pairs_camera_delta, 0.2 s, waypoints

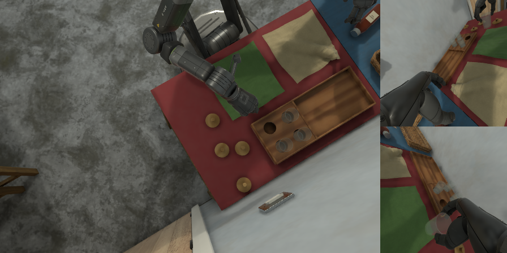R 193 -81 1182, 0 16 99, 91 40 -6, 43, tips 14 18 124, 23 76 125, 6 75 125, -10 42 56, -22 42 51. L 572 -424 1163, 1 16 99, -6 -98 16, 68, tips 15 -6 124, 24 -88 125, 6 -88 125, -10 -40 67, -21 -39 60. Base. Camera 2057, 0 -16 -99

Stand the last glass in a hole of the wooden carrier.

R: position x=+85 y=+50 z=-13 rotation rx=-0.4 ry=+0.0 rz=+0.0 grip=-15 thumb thumb_x=+1 thumb_y=+20 thumb_z=-4 index index_x=-1 index_y=-10 index_z=-2 middle middle_x=+0 middle_y=-10 middle_z=-3 ring ring_x=+0 ring_y=-1 ring_z=+1 little little_x=+1 little_y=-1 little_z=+1 | L: position x=+0 y=+0 z=+0 rotation rx=-0.2 ry=-0.2 rz=-0.3 grip=-1 thumb thumb_x=+0 thumb_y=+0 thumb_z=+0 index index_x=+0 index_y=+0 index_z=+0 middle middle_x=+0 middle_y=+0 middle_z=+0 ring ring_x=+0 ring_y=+0 ring_z=+0 little little_x=+0 little_y=+0 little_z=+0 | base forward=+0 left=+0 turn_left=+0.0
